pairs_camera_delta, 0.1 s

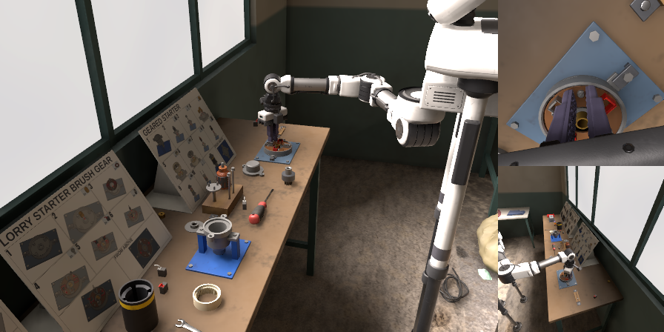R 94 -108 1810, 3 89 46, 80 -30 53, 13. Base. Camera 793, -3 -88 -47

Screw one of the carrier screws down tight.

position x=+0 y=+0 z=+0 rotation rx=-0.7 ry=-26.7 rz=-14.1
